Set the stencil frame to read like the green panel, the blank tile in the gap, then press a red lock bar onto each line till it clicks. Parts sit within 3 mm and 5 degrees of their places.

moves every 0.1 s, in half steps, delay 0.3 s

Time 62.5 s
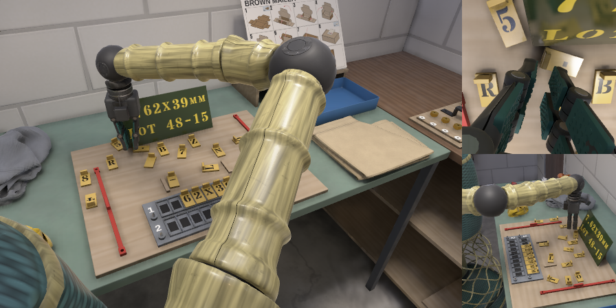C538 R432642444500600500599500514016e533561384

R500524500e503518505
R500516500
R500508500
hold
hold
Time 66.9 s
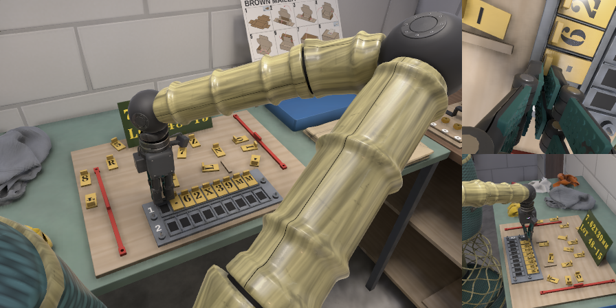C538 R462646394500600500544500410005e566543354

R498500500500500500510
hold
hold
hold
R500498500
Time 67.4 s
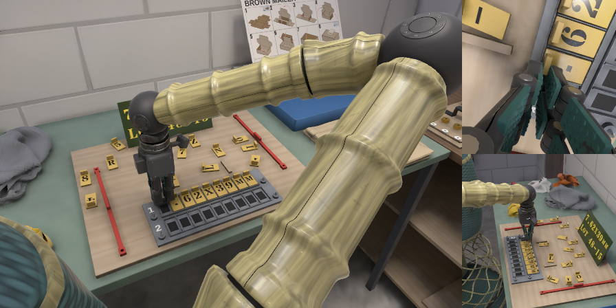C538 R462646394500600500544500410013e566543354

R500494500
R500488500e505502497
R500480502
R500476508
R500482525500504500500
R500492548500510500500
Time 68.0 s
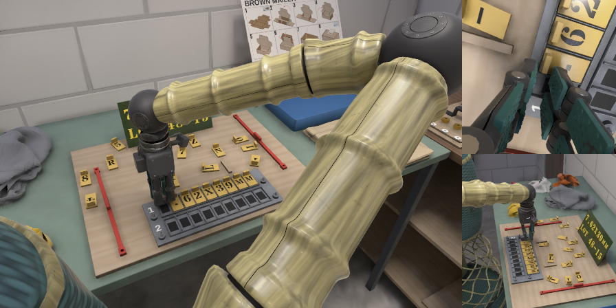C538 R462645394500600500544500410016e566543353

R501500577500516500500e480510524
R501502601500522498500e473516534
R503500618500524498500e465516541
R503500627500526500500e460516544
R503500627502526500500e456516545
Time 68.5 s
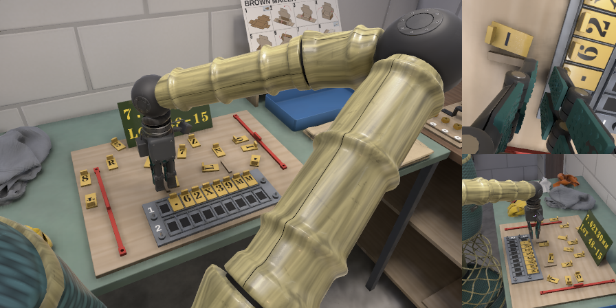C538 R462641404500600500538500407016e564543355

R503502620502526499500e454518544
R501500603502522499500e457518539
R500502582502516500500
R499500551504510501500
R500500523
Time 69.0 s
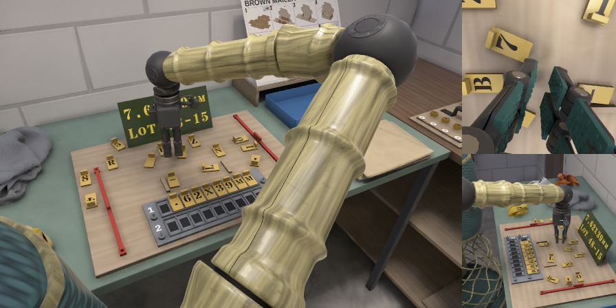C538 R463641438500600499514499401016e553548367

R500498508502502499500
hold
hold
hold
R500500498
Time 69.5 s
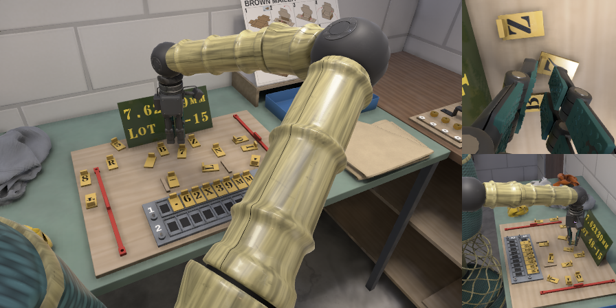C538 R463642451500600500506500400016e547550372

hold
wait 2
R498502500
R498506500
R498514501
R498522501
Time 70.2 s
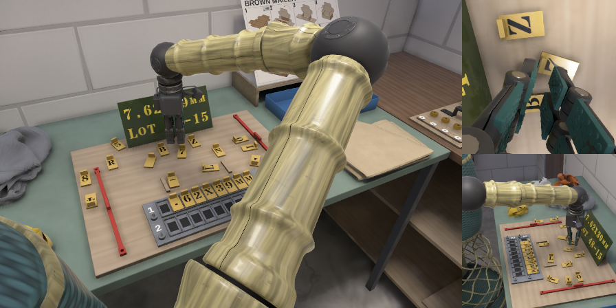C538 R463642450500600500506500400016e547550372

R500526500
R500524500e505516505
R498514500
R498508500
hold
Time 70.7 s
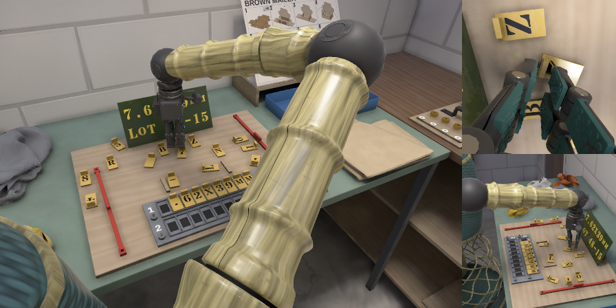C538 R463646451500600500506500400016e547551373

hold
hold
R500500500500500500484
hold
hold
hold
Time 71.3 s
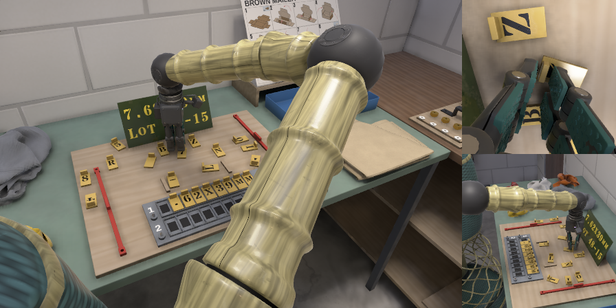C538 R463649451500600500506500400016e547553374

hold
hold
R500496500
R500488500
R499476496
R497462487500498500500
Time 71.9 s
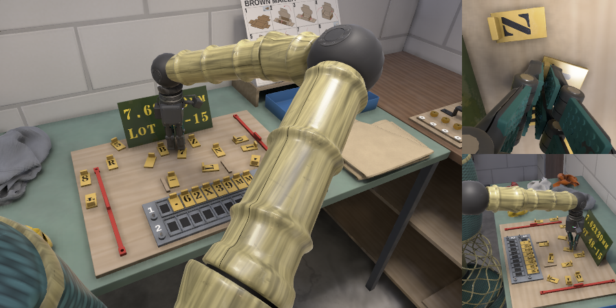C538 R463649451500600500506500400005e547553374

R494458466500492500500e516478479
R491470436500488500500e526478471
R488486406500482500500e531478467
R483492386498478500500e534476463
R480496373498476501500e534478463
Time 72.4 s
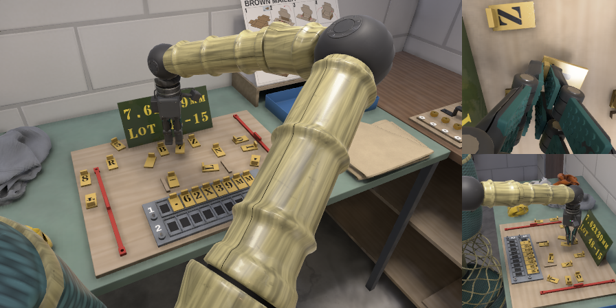C538 R462641445500600500510500400005e549549371

R479498369498474501500e532480465
R481500371498476500500e526484469
R482500376498478500500e519484472
R482504392496480501500e514488479
R487508422496484501500e509496490
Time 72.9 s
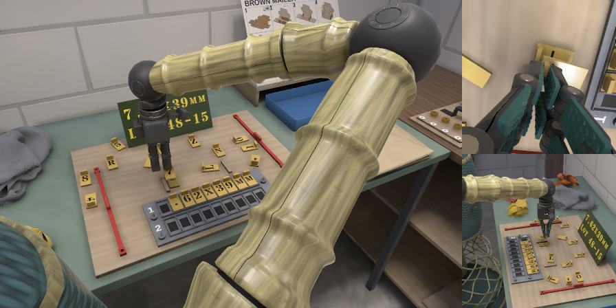C538 R458639412500600501531501405005e558542361

R493510453498490500500e505500497
R497510479
R498506493
hold
hold
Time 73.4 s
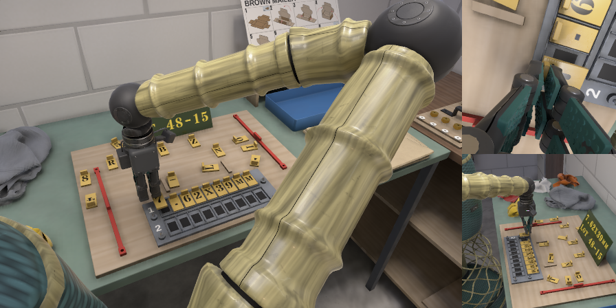C538 R455641390500600500544500410005e561539356

hold
R499500498500498500500
hold
R500500500
hold
hold
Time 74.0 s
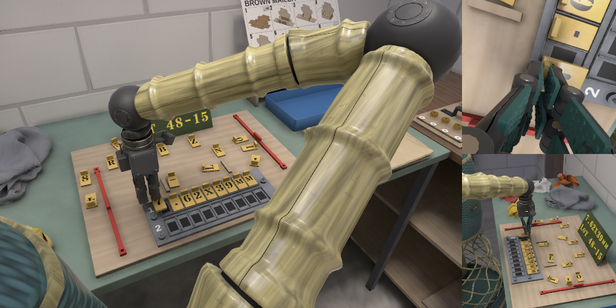C538 R455642390500600500545500411005e561539356

R503504503
R509508504
R513510507
R511512507
R505512503
R502508500
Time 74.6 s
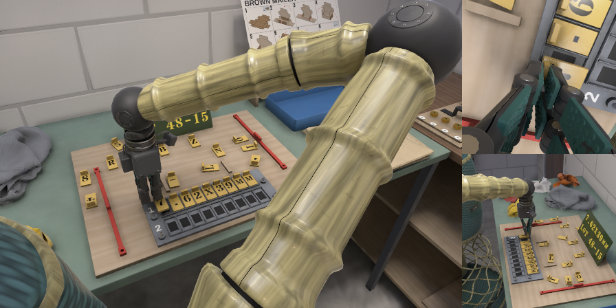C538 R456643391500600500545500411005e562540356

R500506500
R500508500
R500506500
R500504500
hold
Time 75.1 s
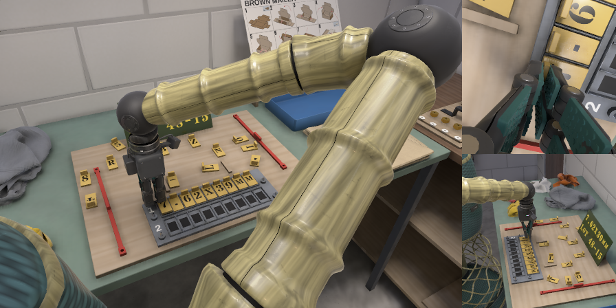C538 R457646391500600500545500411005e562541356

hold
hold
R500500500500500500510
hold
hold
hold
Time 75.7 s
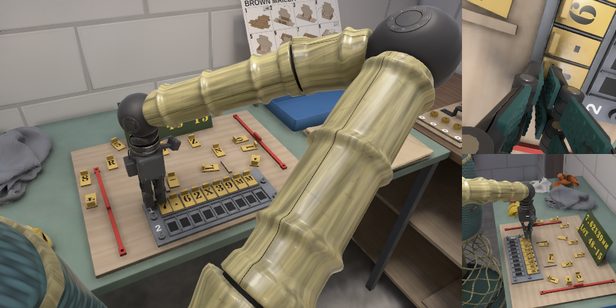C538 R458646391500600500545500410005e562542356

R498496500
R498490500
R498484501
R497476503e503496495
R488478516500498500500
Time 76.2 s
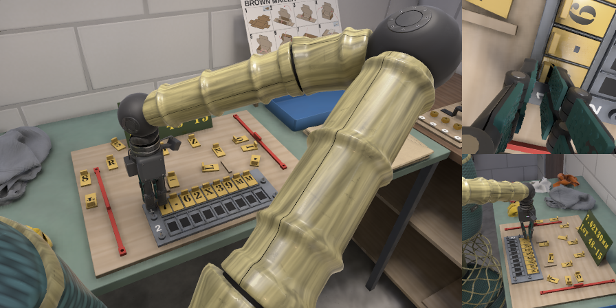C538 R458646391500600500545500410016e562542356

R474488537500496500500
R455496563500492500500
R437500587500488500500e435516560
R427502601500486500500e423526569
R424502607500484500500e419528566
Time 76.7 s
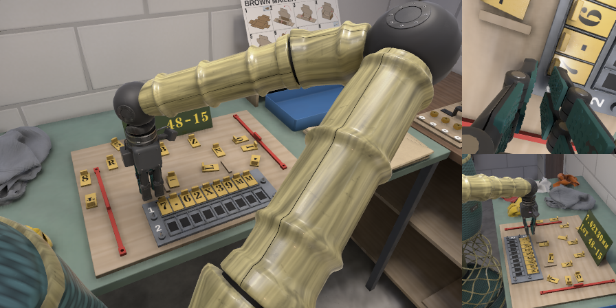C538 R455641395500600500546500411016e560540358

R421500610502484500500e414530563
R421500610502486500500e411530560
R421502610502486500500e410534556
R421502608502484500500e406538553
R428502599504486501500e411536544
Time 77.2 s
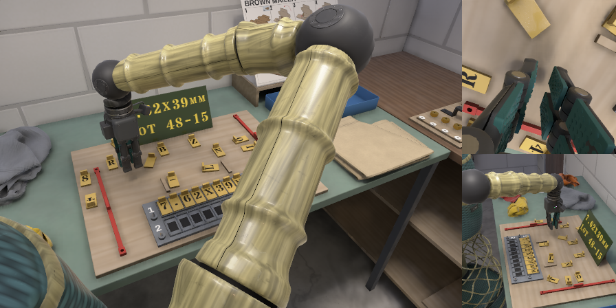C538 R435641423500600499557499418016e539547375

R439500586504488501500e421530534
R456500561502492500500e443524523
R477500533502496500500e468512513
R490500514e489504503
hold
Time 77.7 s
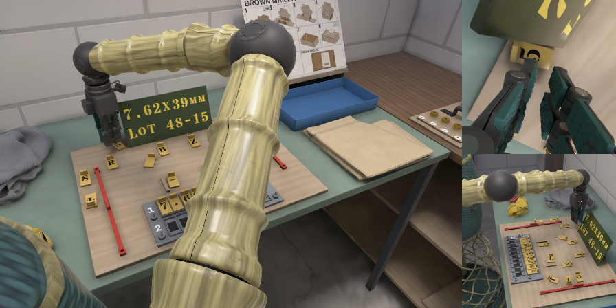C538 R415642450500600499568499427016e514557388

R500500500
hold
hold
hold
R500502500
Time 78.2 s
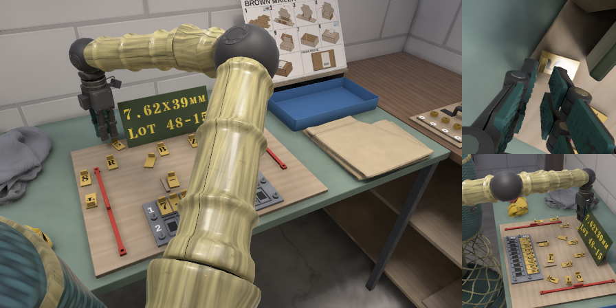C538 R412642455500600499569500428016e509558390

R500506500
R500514500
R500522500
R500526500
R500524500
R498516500
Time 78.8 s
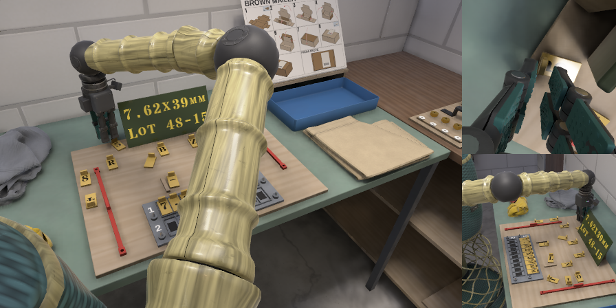C538 R412644455500600500569500428016e509559390

R498508500
hold
hold
hold
R500500500500500500484
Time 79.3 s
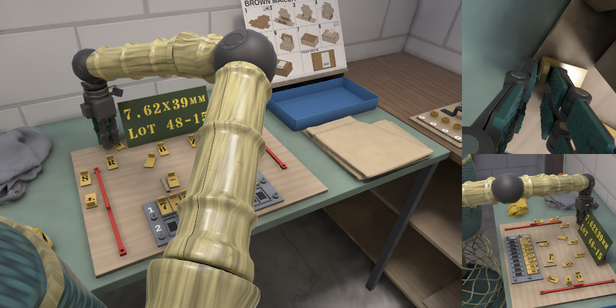C538 R412649455500600500569500428016e509561391

hold
hold
hold
R500494500e504504501
R500486500
R500468500
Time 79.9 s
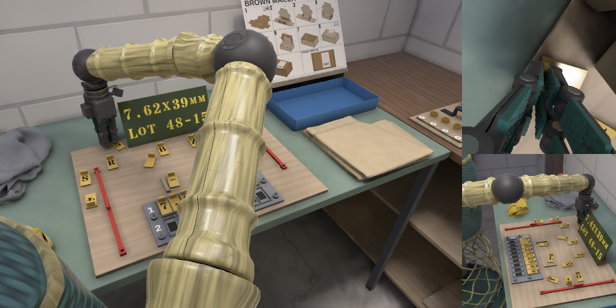C538 R412649455500600500569500428005e509561391

R499444498
R500424498e503466486
R507416498e508464484
R521428489e524464479
R543442478500504500500e546464474
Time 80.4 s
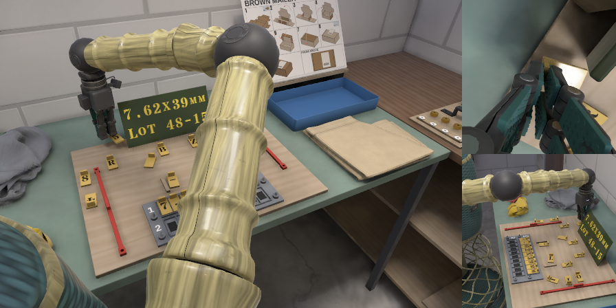C538 R412639455500600500569500428005e509558390

R571464462500506500500e574470467
R599482451500508500500e599476457
R614496442498510500500e612482450
R618500439498510500500e614484442
R619502437498510500500e611488437
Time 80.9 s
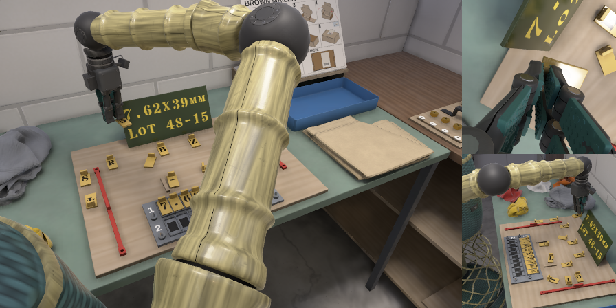C538 R424624449500600501567501426005e520548383

R621500438498510500500e610492431
R621500438498510500500e605496425
R619500437496512499500e602502421
R619500437497512497500e600506416
R621500438499510498500e597510411
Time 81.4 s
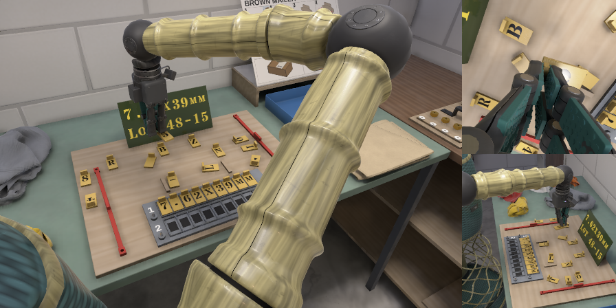C538 R457624432499600501559501420005e551544366

R621502438498510500500e594516404
R621506438498510500500e589522401
R616520440499510498500e582532405
R609544443499510498500e576544412
R590562453498508500500e562548427
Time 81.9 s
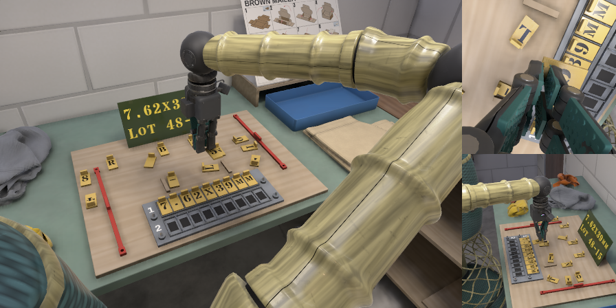C538 R490624415499600500551501414005e579546342

R562570468e540544454
R533562482499502498500e521532481
R512538493
R502518499
hold
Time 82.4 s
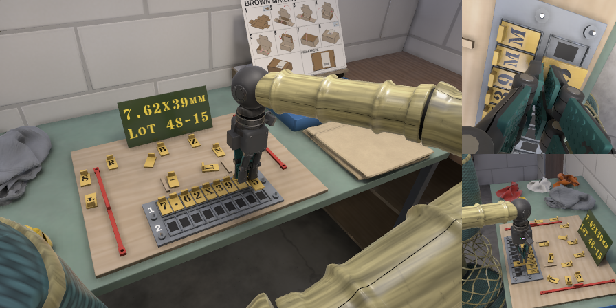C538 R513638403499600500545500411005e598558320

hold
hold
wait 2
R503502503
R507506506
R511512507
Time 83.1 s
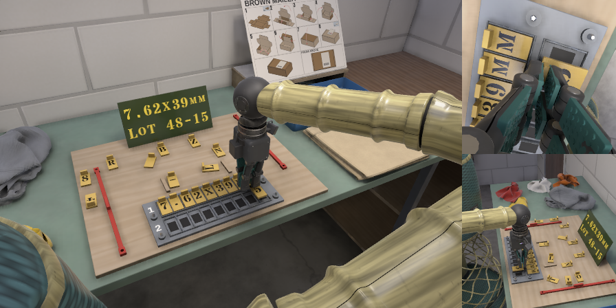C538 R514642402500600500545500411005e599560320

R511514507
R505512503
R502508500
R500506500
R498508500
